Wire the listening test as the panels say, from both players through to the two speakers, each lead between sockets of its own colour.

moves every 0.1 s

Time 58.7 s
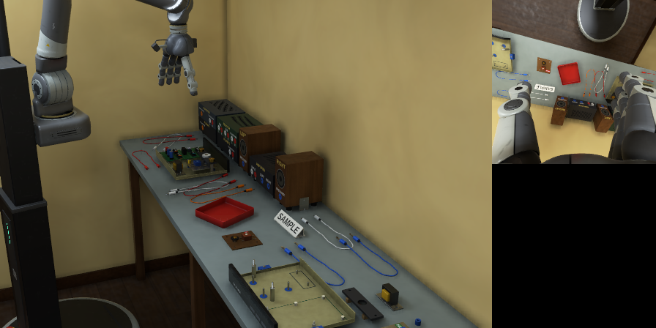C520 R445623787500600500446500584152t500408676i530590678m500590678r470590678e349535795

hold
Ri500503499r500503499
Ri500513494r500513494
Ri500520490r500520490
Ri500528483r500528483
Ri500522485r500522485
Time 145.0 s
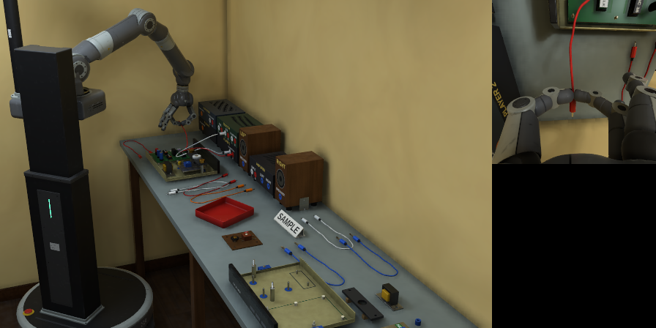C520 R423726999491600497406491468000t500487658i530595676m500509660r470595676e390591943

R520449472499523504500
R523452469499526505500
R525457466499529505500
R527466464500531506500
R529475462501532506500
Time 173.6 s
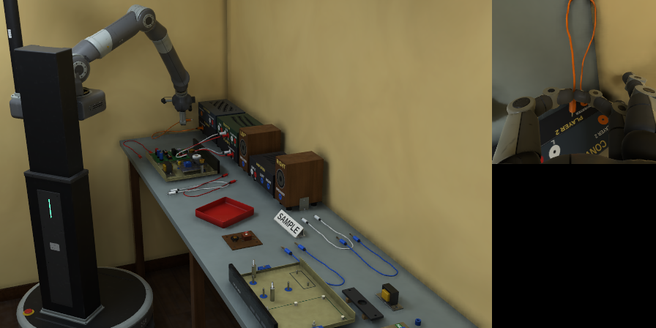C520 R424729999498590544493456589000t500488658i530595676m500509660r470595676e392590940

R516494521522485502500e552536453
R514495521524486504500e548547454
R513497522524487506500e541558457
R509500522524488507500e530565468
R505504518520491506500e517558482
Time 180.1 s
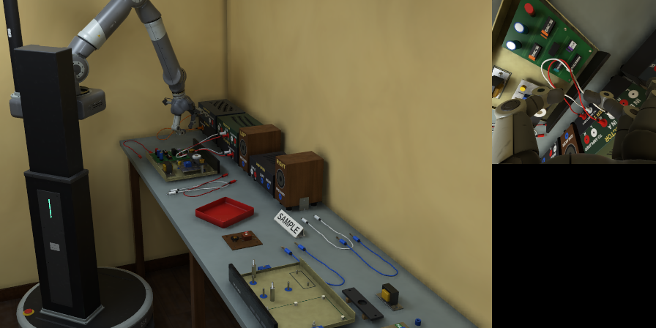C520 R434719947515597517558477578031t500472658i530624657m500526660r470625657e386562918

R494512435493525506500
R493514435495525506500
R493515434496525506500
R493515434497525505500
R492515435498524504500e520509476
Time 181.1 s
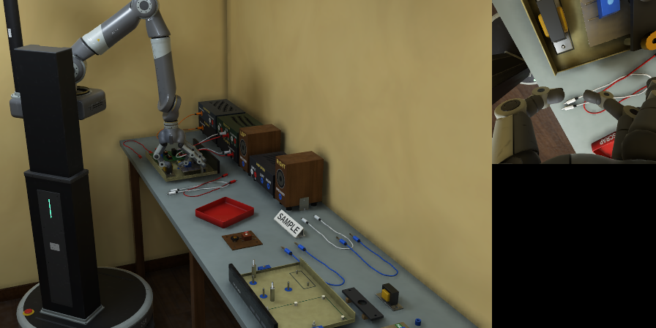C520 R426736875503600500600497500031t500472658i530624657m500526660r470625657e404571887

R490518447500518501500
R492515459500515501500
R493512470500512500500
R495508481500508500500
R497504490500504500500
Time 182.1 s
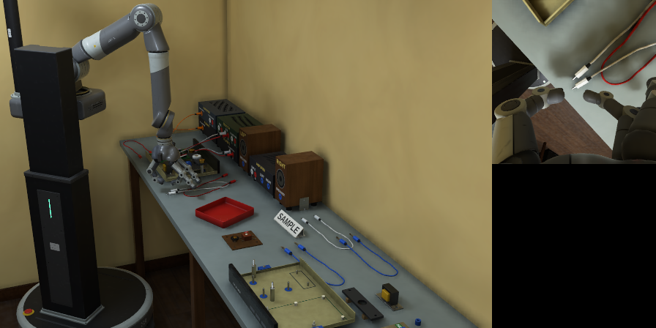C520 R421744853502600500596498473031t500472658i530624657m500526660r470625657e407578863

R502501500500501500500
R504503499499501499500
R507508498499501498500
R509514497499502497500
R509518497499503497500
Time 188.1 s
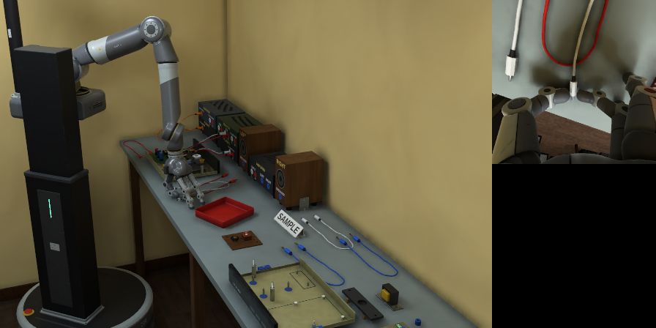C520 R435753837506600495576492436012t500480658i530595676m500516660r470595676e415591869

Rt500491500r500516491
Ri500525484r500521487
Ri500517488r500515489
Ri500513490r500513490
hold
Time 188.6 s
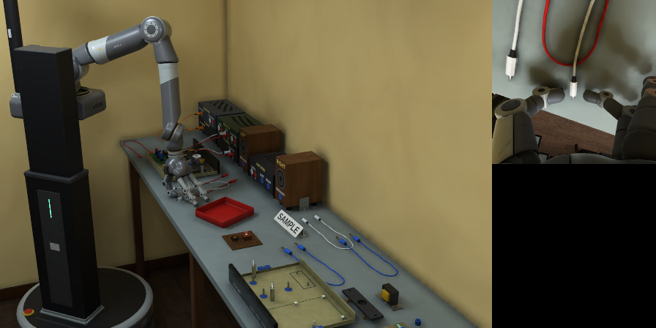C520 R435754837506600495576492436030t500472658i530622659m500526660r470621660e415591869

R500499500i500503497r500505496
R499495500502500502500
R498491500t500505500i500501499m500495500
R499487501501500502500
R499486502502500502500t500505500m500495500
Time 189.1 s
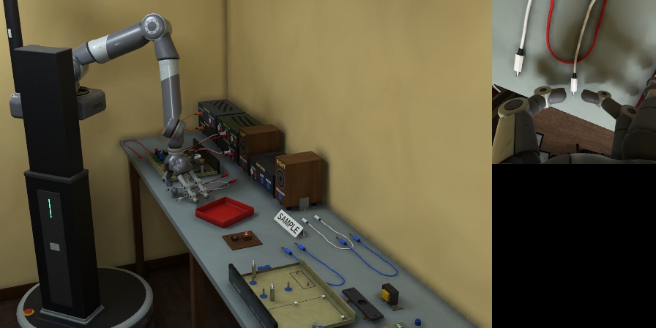C520 R435749837503600497577496436023t500475658i530625657m500522660r470625657e415590874

R501487505503500503500t500504500m500495500
R502489507502500503500
R502494505501500502500t500503500
R500498502t500500499i500499501m500497499
Rt500502498i500495504m500494497r500497503
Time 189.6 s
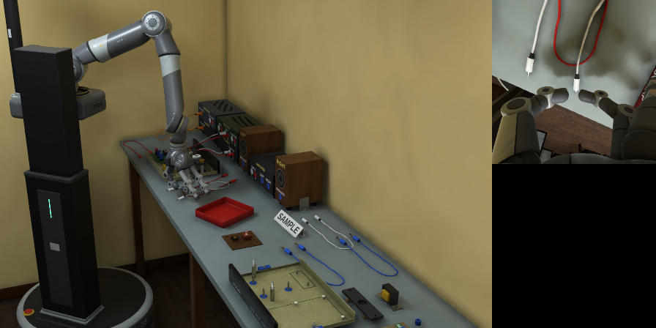C520 R435745840500600500576500436015t500479658i530624657m500517660r470625657e415588880

Rt500500499i500500501m500498499r500499500
R501500501t500501500i500501499m500502501r500500499
R503501502r500502498
R505503502
R507509504t500501500i500501499m500501500
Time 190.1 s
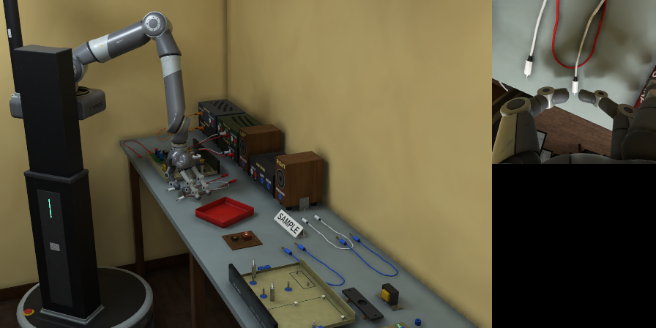C520 R437746840500600500576500436015t500479658i530624657m500518660r470625656e415589881

R509514506499500499500
R508516505
R505517503t500504500m500496500
R503513502t500505500m500495500
R501508501m500495500
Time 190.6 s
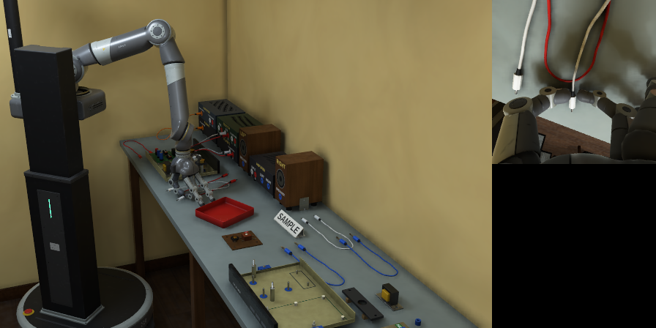C520 R440754842501600499576499436008t500483658i530624657m500514660r470625657e418596881

R501504500t500504500m500495500
Rt500504500m500495500
Rm500495500
R500499500t500500499m500499499
Rt500502498i500496503m500495497r500496503
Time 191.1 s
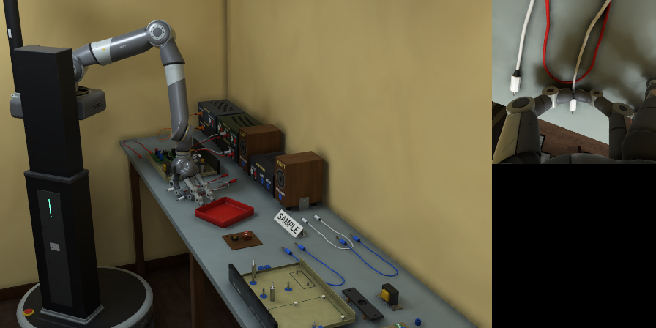C520 R440755842501600499576499436001t500486658i530624657m500510660r470625657e418597880

R500497500t500503498i500494505m500494497r500493506
R500493500i500493506r500493506
R500489500i500494505r500492506
R500486500i500492506r500492506
R499484500i500492506r500492506
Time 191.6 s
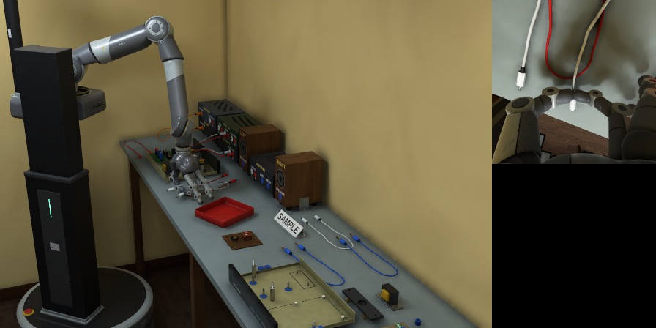C520 R440750842501600499576499436000t500486658i530614665m500509660r470613666e417593882

R499486501i500492505r500492505
R500491500i500492505r500492505
R500496500t500503498i500492505m500495497r500494504
Ri500493504r500493504
Ri500493504
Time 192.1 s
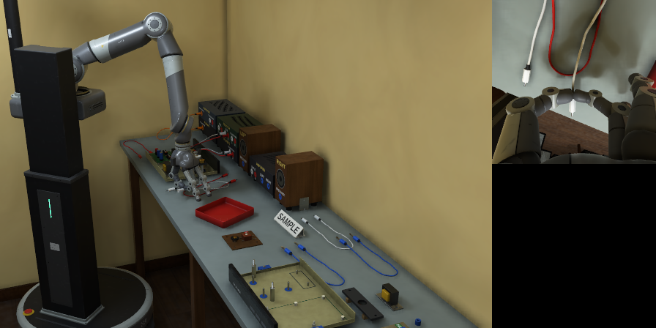C520 R440746842501600499576499436000t500487657i530603672m500508660r470603673e415590883

hold
R500499500r500497501
R500492500
R501482500500498500500
R503466502500489500500
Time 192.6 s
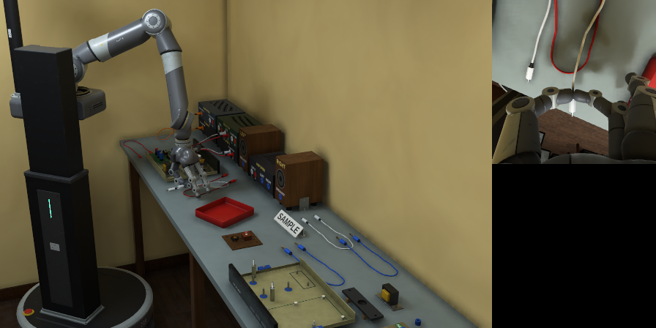C520 R440741843501600499579499438000t500487657i530599674m500508660r470598674e414587884

R507451503500479500500
R511439506500467499500t500504498i500498501r500499501
R513431507500457499500i500497501m500494496r500498501
R514427508500453500500t500505498m500492496r500497501e462454505
R515427508499452500500t500506497i500498501m500491495r500497501
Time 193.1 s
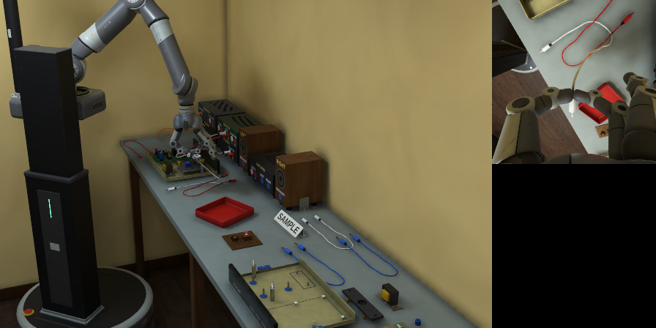C520 R447705846504600500600496506000t500487658i530596675m500508660r470596675e397563887

R516427508500452500500i500499501m500490494
R516427508500452500500t500507496i500499501m500489493
R515427507500452500500
R515427508501452500500i500499500
R516427508501452500500
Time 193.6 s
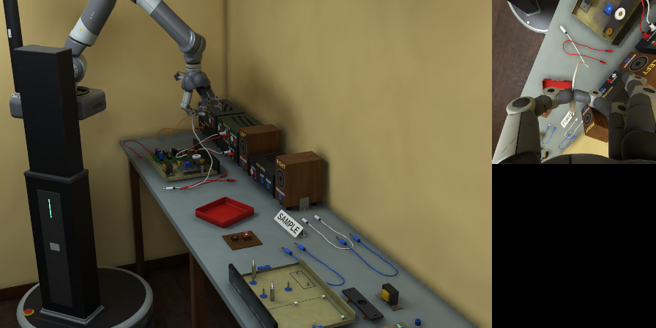C520 R455665851504600504556495583000t500487658i530595676m500508660r470595676e376546882

R516427507500452501500
R514428506500453501500
R511430506501456501500
R507429503501464501500
R504429501501474501500
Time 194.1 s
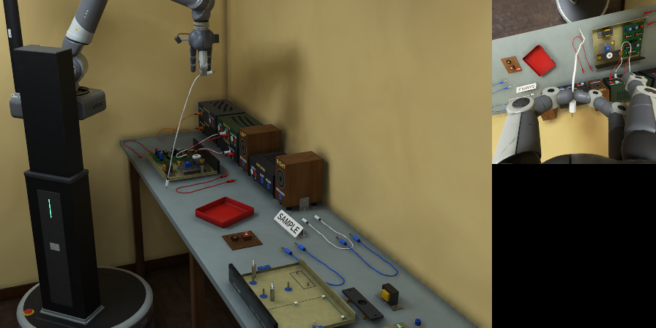C520 R460626853499600505482495598000t500487658i530595676m500508660r470595676e368541878

R502434501501485500500
R501444502
R500461501500499501500
R501476500
R501489500
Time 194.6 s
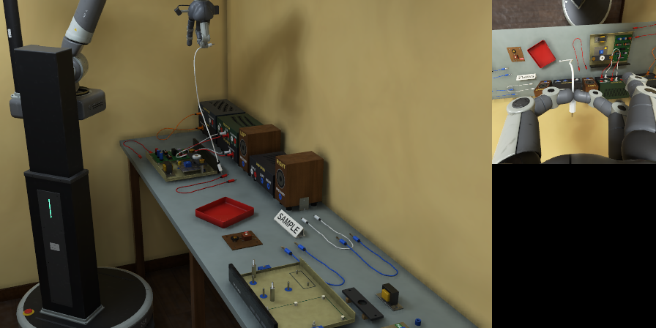C520 R461603854499600506473494596000t500487658i530595676m500508660r470595676e366540877

hold
hold
R500500501
hold
hold
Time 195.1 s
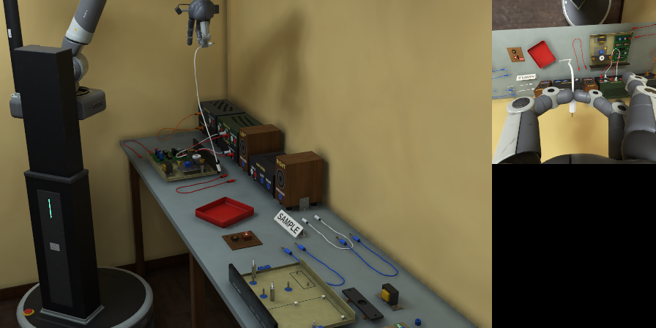C520 R461603854498600506473494596000t500487658i530595676m500508660r470595676e367541877

hold
hold
hold
hold
hold
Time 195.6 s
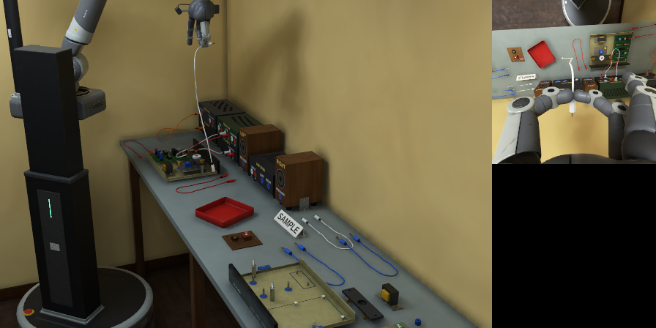C520 R461603854498600506473494596000t500487658i530595676m500508660r470595676e367541877

hold
hold
hold
hold
hold
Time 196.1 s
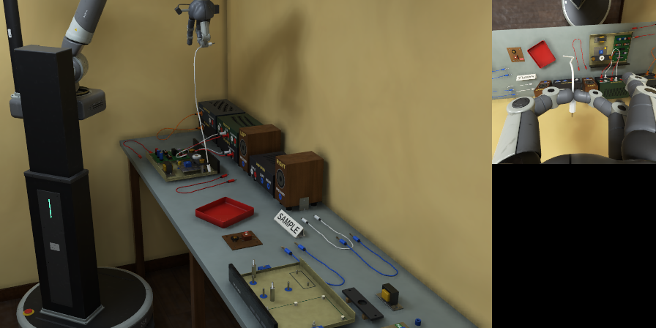C520 R461603854498600506473494596000t500487658i530595676m500508660r470595676e367541877

hold
hold
hold
hold
hold
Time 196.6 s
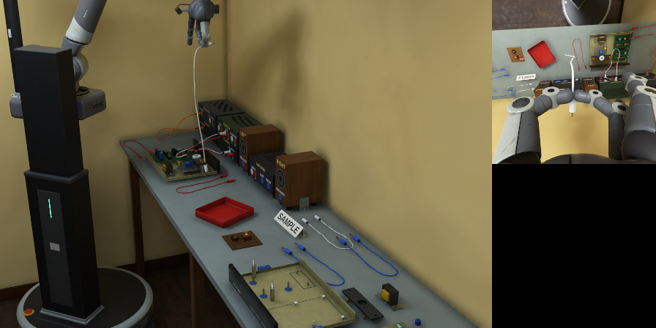C520 R461603854498600506473494596000t500487658i530595676m500508660r470595676e367541877

hold
hold
hold
hold
hold
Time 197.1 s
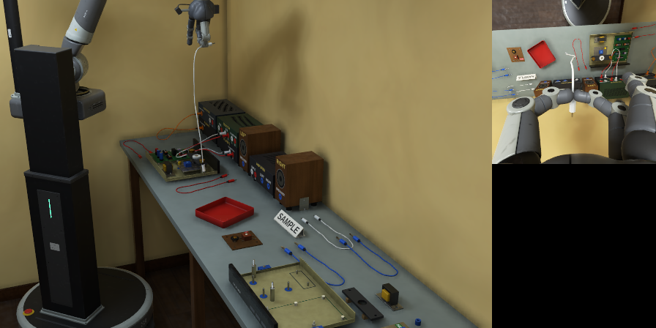C520 R461603854498600506473494596000t500487658i530595676m500508660r470595676e367541877

hold
hold
hold
hold
hold
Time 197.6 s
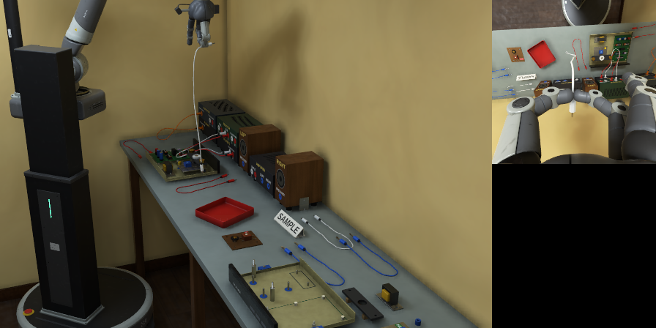C520 R461603854498600506473494596000t500487658i530595676m500508660r470595676e367541877

hold
hold
hold
hold
hold
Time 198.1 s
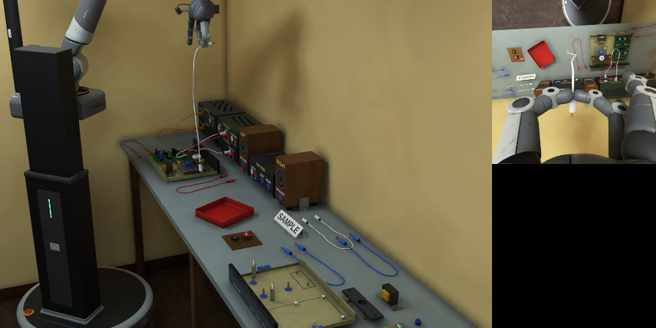C520 R461603854498600506473494596000t500487658i530595676m500508660r470595676e367541877

hold
hold
hold
hold
hold
